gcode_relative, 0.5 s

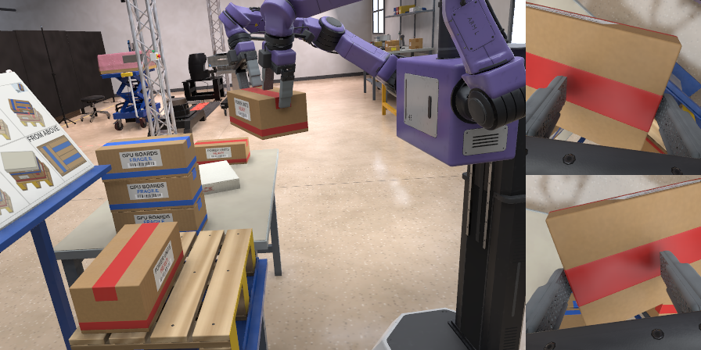R 578 -151 426, -12 33 -94, -27 90 35, 94. L 525 21 425, 10 -33 -94, -28 90 -34, 94. Base. Camera 638 1068 565, -5 -95 -32, -99 9 -9

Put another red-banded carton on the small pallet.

T1 G91 G1 X-0.4 Y-0.1 Z0.2
T2 G91 G1 X-0.4 Y-0.1 Z0.2
M100 (base) 37.6 0.4 1.2
